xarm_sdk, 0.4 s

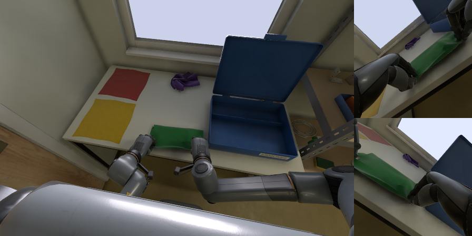R 404 -17 825, 31 7 -95, 95 6 31, 0, tips 13 41 124, 23 47 124, 6 49 126, -13 47 121. L 375 176 824, 30 -7 -95, -95 7 -30, 0, tips 17 -45 121, 25 -58 125, 6 -56 124, -13 -51 121. Base. Head 10 56. Camera 120 12 1476, 55 10 -83, 17 -99 0
right.set_servo_cartesian([404.1, -17.3, 825.4, 161.8, -2.9, 94.6])
right.set_gripper_position(0)
right.move_thumb(13.3, 40.8, 124.0)
right.move_index(23.5, 46.9, 123.7)
right.move_middle(5.6, 48.7, 125.5)
right.move_ring(-12.6, 47.4, 120.7)
left.set_servo_cartesian([374.6, 175.5, 823.8, -162.3, -2.5, -94.9])
left.set_gripper_position(0)
left.move_thumb(17.1, -45.0, 120.9)
left.move_index(24.5, -58.5, 125.1)
left.move_middle(5.6, -55.7, 124.0)
left.move_ring(-12.9, -50.5, 120.9)
base.move(0.0, 0.0, 0.0)
head.move(9.9, 56.0)

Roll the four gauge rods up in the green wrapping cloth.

right.set_servo_cartesian([404.1, -17.4, 825.4, 161.8, -2.9, 94.5])
right.move_thumb(20.6, 69.7, 111.7)
right.move_index(21.9, 33.2, 117.5)
right.move_middle(5.6, 39.5, 120.5)
right.move_ring(-13.1, 47.3, 120.7)
left.set_servo_cartesian([374.5, 175.6, 823.8, -162.3, -2.5, -94.9])
left.move_thumb(20.1, -61.5, 113.6)
left.move_index(23.5, -42.4, 118.8)
left.move_middle(5.6, -49.1, 121.0)
left.move_ring(-13.0, -50.5, 121.0)
